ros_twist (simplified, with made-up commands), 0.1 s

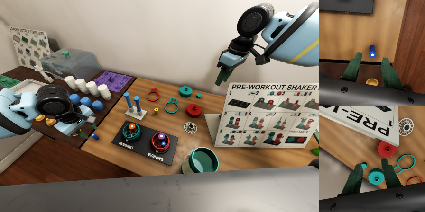R 540 -297 230, 0 0 -100, -53 85 0, 38. L 405 293 78, 0 0 -100, -85 53 0, 40. Base. Camera 176 -4 517, 63 -4 -77, -6 -100 0

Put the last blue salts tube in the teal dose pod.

right_twist: {linear: {x: 0.000, y: 0.000, z: 0.000}, angular: {x: 0.00, y: 0.00, z: 0.00}}
right_gripper: {position: 0.038}
left_twist: {linear: {x: -0.009, y: 0.000, z: -0.049}, angular: {x: 0.00, y: 0.00, z: 0.00}}
left_gripper: {position: 0.040}
cmd_vel: {linear: {x: 0.000, y: 0.000}, angular: {z: 0.00}}
